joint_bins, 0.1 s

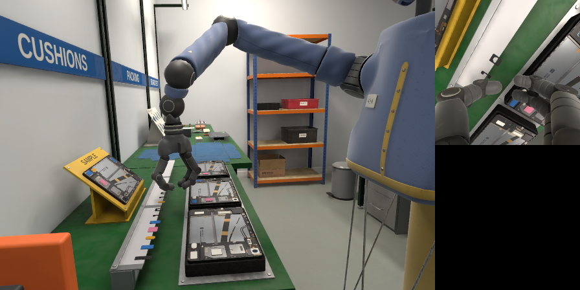R joints 116 22 -127 103 -58 18 -44, 767 -86 867, -1 2 -100, -84 -54 -1, 19, tips 0 -22 159, 15 20 160, -15 20 160. Torso joints 601. Base. Camera 692 768 1163, -7 -98 -18, -100 7 -3

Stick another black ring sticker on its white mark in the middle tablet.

130 125 123 123 131 133 92 32 128 128 128 128 128 128 128 128 128 128 128 128 128
